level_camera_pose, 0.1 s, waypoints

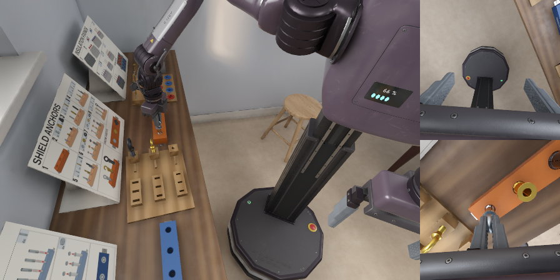R -184 635 655, 0 100 0, 36 0 93, 7. L 277 345 120, 0 100 0, -92 0 39, 110. Base. Camera 730, 4 75 67, 100 -5 0
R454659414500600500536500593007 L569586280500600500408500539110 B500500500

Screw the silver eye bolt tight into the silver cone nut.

R454660414500600500590500544000 B500500501
